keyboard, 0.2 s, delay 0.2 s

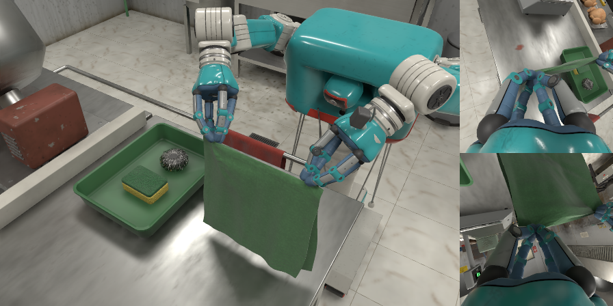R -25 426 541, 2 61 -79, 39 -73 -56, 0, tips 0 -7 124, 5 0 127, 0 5 124, -7 0 124. L 128 427 437, -74 61 -29, -66 -74 14, 1, tips 0 6 125, 9 0 124, 0 -8 125, -1 0 126. Camera 672, 0 65 76, 100 0 0

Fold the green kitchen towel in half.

L> x1
